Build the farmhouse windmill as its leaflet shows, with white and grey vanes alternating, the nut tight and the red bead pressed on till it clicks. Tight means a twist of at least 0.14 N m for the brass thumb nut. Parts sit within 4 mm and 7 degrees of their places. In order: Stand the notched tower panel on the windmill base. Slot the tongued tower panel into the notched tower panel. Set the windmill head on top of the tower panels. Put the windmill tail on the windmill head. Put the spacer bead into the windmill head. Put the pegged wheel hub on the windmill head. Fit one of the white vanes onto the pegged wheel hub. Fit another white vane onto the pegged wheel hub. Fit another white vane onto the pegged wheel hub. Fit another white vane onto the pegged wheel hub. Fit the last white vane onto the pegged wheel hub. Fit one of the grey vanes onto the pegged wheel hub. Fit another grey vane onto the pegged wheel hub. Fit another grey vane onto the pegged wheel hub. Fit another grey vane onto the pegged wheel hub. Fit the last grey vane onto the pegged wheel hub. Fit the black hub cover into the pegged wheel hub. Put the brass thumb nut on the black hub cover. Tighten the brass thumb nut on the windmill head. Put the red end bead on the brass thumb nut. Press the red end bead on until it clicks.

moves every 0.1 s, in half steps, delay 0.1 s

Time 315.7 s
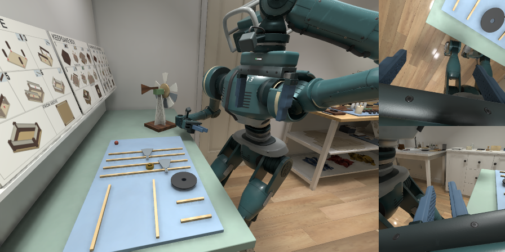C521 R521589462564498423425477438022e543586553 L538532349500600500452500588110e605505327

R513504404550470511500e366548418
R498510408556478516500e359534402
R474518419561488524500e361512398
R448526433563500530500e373494399
R423532446563512536500e388478409
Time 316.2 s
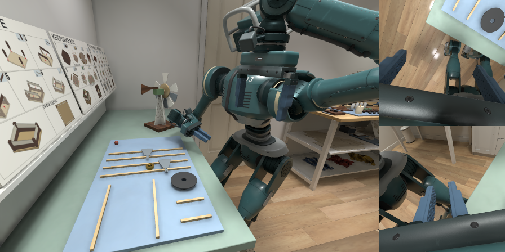C521 R524591437578536449444505417022e508596530 L538532349500600500452500588110e605504327

R397532457559522538500e402466423
R379528469549528539500
R365522480543534539500
R360514488535538537500
R360504494529538535500
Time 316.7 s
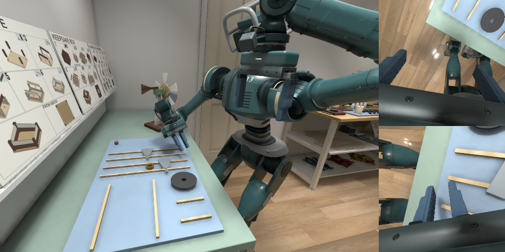C521 R492599426546583467422520441022e483587511 L538532349500600500452500588110e605505327

R362498500523536533500
R362490504519538532500
R378496503513534528500
R406512499509524522500
R446526495504514512500
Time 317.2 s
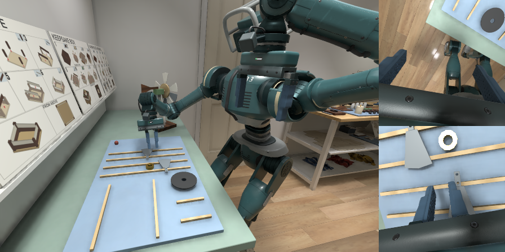C521 R458599425511596474404503472022e473576505 L538532349500600500452500588110e605505327

R478528493502506506500
R496524494
hold
hold
hold
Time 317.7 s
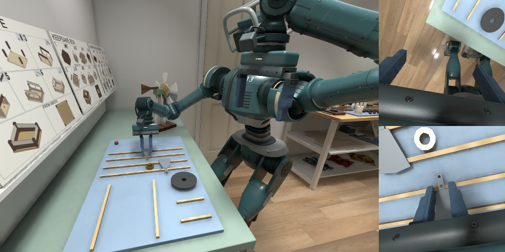C521 R453604424506597475403500476022e473576504 L538532349500600500452500588110e605505327

hold
R502508496
R504516494500502500500
R504520494
R502518494
hold
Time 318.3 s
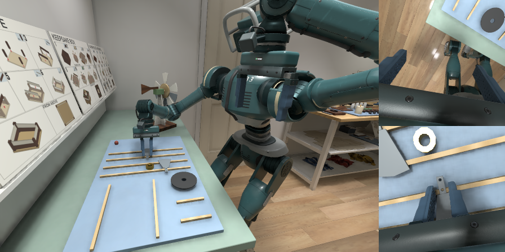C521 R454607423506597475403500477022e474578503 L538532349500600500452500588110e605505327

R500504500500500500478
hold
hold
hold
R500498500
